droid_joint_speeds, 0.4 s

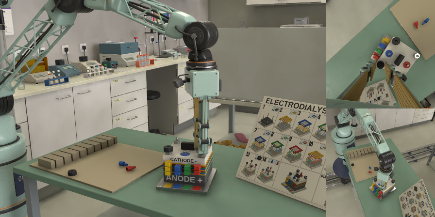R joints 19 47 65 0 68 145, 938 -306 999, 0 0 -100, -29 96 0, 35. Torso joints 36. Base. Camera 1005 -1465 1397, -15 96 -23, 99 15 -3

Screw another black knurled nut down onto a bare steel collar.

[0.00, 0.00, 0.01, -0.01, -0.01, -1.44, 0.80, 0.000, 0.000, 0.000, 0.000]
